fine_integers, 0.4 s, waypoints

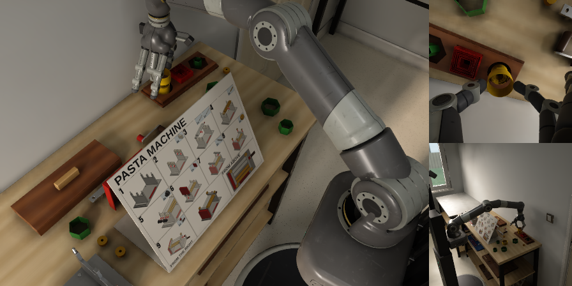R 765 -208 98, -1 3 -100, -15 99 4, 49, tips 0 -38 176, 30 116 164, 0 34 178, -30 120 162. Base. Camera 199 518 915, 27 -55 -79, -86 -50 5
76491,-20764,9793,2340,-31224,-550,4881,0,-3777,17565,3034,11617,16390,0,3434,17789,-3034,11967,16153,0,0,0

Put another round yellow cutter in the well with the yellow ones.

76619,-20755,8935,2375,-31294,-503,3437,0,-3599,17506,3034,11554,16471,0,3092,17729,-3034,12009,16128,16,-1,-6
